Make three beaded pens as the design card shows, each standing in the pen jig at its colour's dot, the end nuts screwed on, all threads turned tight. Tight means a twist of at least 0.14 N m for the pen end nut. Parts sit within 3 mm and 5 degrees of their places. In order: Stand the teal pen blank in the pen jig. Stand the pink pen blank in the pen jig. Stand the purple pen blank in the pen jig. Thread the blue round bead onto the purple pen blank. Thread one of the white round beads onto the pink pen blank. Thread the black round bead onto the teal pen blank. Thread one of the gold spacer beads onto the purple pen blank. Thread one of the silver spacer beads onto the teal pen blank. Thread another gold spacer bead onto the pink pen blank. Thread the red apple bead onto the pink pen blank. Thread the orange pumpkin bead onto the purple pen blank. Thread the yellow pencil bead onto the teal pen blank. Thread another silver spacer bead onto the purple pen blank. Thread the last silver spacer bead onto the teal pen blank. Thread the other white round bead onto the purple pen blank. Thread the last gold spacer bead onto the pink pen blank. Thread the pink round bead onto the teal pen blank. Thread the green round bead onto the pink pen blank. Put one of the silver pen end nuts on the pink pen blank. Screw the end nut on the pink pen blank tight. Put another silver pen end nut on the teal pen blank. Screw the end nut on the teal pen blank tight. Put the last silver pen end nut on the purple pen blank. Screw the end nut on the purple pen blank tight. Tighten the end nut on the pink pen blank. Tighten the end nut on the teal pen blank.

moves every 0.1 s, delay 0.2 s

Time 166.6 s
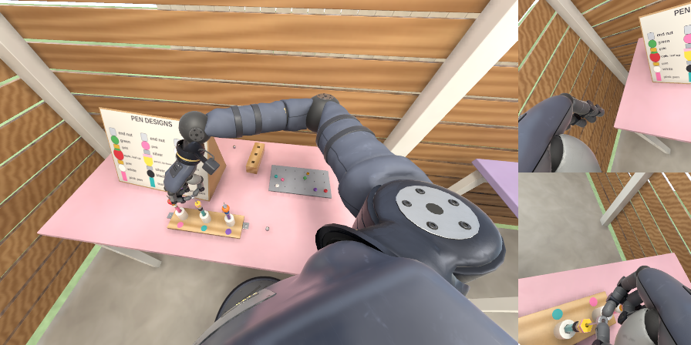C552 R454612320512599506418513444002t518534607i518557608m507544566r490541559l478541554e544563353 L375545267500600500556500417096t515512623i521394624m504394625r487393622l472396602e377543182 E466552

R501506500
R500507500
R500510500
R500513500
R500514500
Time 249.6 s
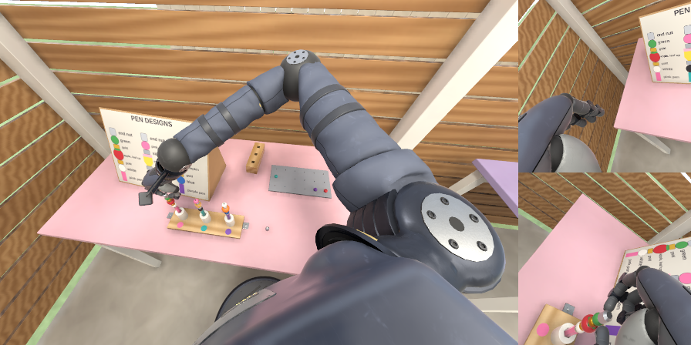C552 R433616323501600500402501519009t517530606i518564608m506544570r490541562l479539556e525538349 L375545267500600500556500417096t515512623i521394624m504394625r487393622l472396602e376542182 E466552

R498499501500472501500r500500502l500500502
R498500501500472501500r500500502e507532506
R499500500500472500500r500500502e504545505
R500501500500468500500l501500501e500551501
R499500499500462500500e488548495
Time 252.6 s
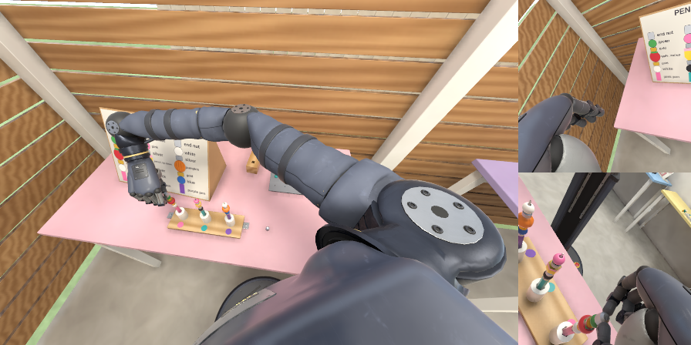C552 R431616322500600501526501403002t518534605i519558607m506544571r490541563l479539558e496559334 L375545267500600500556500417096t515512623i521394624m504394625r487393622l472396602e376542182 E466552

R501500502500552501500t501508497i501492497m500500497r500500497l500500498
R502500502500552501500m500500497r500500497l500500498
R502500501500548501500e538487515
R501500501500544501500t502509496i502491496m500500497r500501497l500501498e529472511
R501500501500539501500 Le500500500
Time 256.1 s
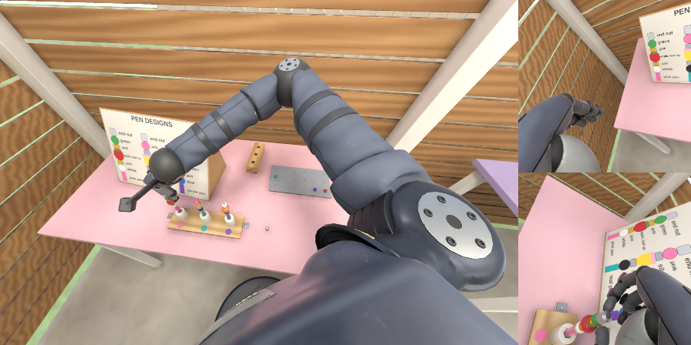C552 R433616323501600500406501534009t517530606i518564608m507544569r490540559l478540554e524541349 L375545267500600500556500417096t515512623i521394624m504394625r487393622l472396602e376542182 E466552

R499499501499469501500r500500502
R498499500500471501500r500500502l500499502
R498500501500472500500r500500502
R498500500500472500500r500500502l501500501e505533505
R499500500500471500500r500500502e504546505
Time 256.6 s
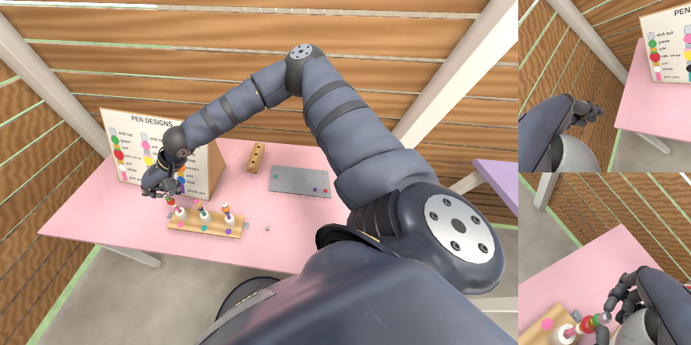C552 R432616323500600501402500480008t517530606i518564608m507544574r490540563l478539559e527537350 L375545267500600500556500417096t515512623i521394624m504394625r487393622l472396602e376542182 E466552

R500500500500466500500r500500502e498552500
R499500499500460500500e486545494
R499501498500455500500
R498500498500451500500
R498500498500448500500
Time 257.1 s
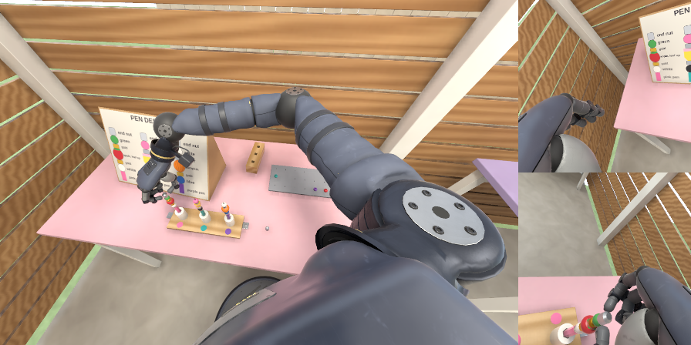C552 R432615322500600500439500421009t517530606i518564608m507544574r490540566l479539559e522561349 L375544267500600500556500417096t515512623i521394624m504394625r487393622l472396602e376542182 E466552

R499500498500447500500e448499475
R500500498500447499500e449488471
R500499498501448499500
R500499499502453500500
R500500499502463500500
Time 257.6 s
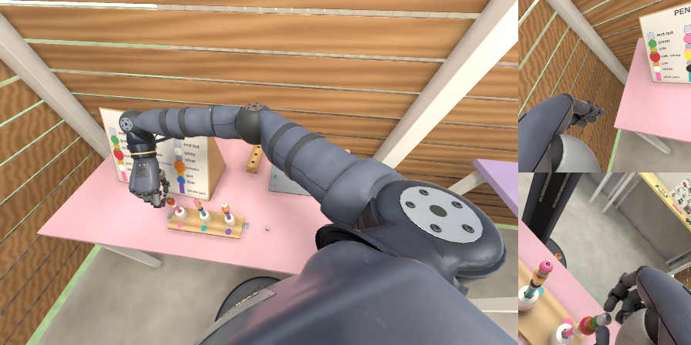C552 R432615321500600499530499405009t517530606i518564608m507544574r490540566l479539559e497560335 L375545267500600500556500417096t515512623i521394624m504394625r487393622l472396602e376542182 E466552

R500500500502475499500
R500500501501488499500
hold
R501500501501500500500
hold
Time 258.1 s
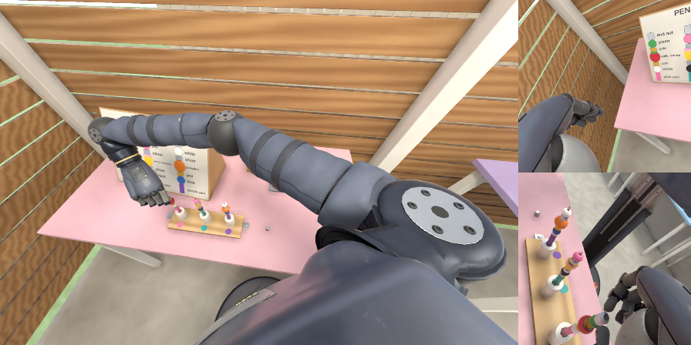C552 R431615321500600499564499423009t517530606i518564608m507544574r490540566l479539559e488559328 L375544267500600500556500417096t515512623i521394624m504394625r487393622l472396602e376542182 E466552

hold
Rt500505500i500494499
R500500500500501500500
R500500500500503500500i500495500
R500500501500506500500t500501500e503497503
R500500501500514500500t501500499i501497499
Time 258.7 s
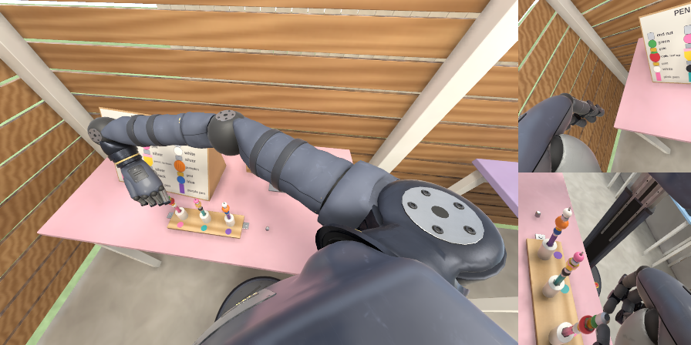C552 R432615321500600500563500423003t517534606i518560608m507544574r490540566l479539559e489559328 L375544267500600500556500417096t515512623i521394624m504394625r487393622l472396602e376542182 E466552

R501500501500523500500t501504497i501494496m500500497r500500497l500500498
R501501501500535501500t502507496i502492495
R500500503500545501500t501507496m500500497r500500497l501500497e541503531
R501500503500550500500t501508497i501492497m500500497r500500497l501501497
R501499502500552500500i501492497m500500497r500500497
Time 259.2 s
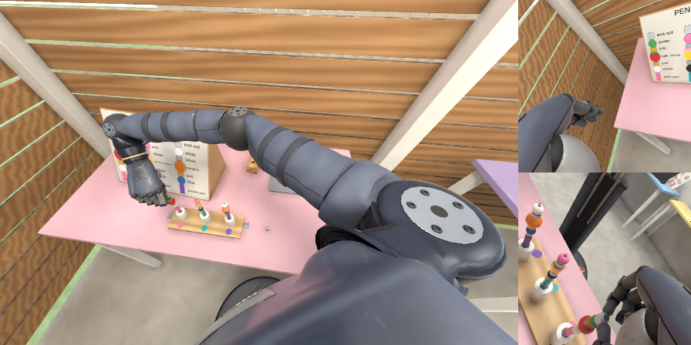C552 R431616321500600500525500403001t518534605i519558607m507544571r490540563l479539558e501561338 L375545267500600500556500417096t515512623i521394624m504394625r487393622l472396602e376543182 E466552

R501500502500552501500t501508497m500500497r500500497l500500498e550498525
R502500502500552501500m500500497r500500497l500500498
R502500502499548501500t502509496i502491496m500500497l500500498
R502500501499544501500e530474511
R501500501500540501500m500500497r500501498l500501498
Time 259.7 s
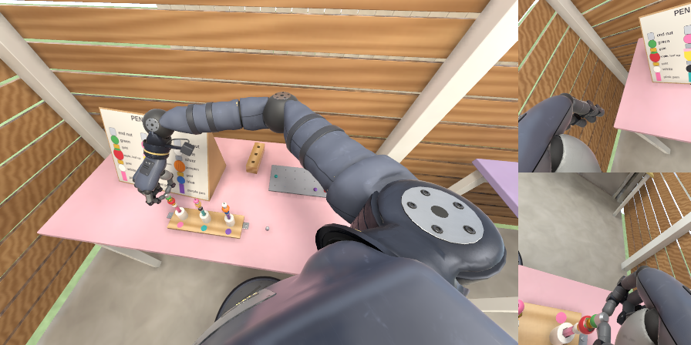C552 R432615323501600501444501417001t517534606i519557607m507544567r490540560l479540554e520559348 L375544267500600500556500417096t515512623i521394624m504394625r487393622l472396602e376542182 E466552

R501500500501534501500
R501501500500531500500e502466499
R502501500500530500500m500501499r499501499l500501499
R502501500500530500500
R502501499500531500500
